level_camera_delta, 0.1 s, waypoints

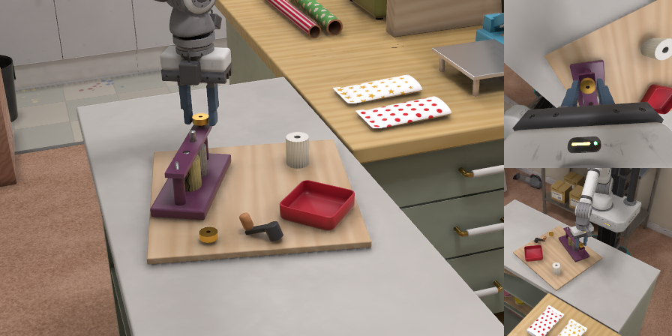R -114 595 1329, 1 100 0, 97 -1 -24, 34. Camera 708, -2 47 88, 100 4 0

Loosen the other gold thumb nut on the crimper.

R500500500501543500500
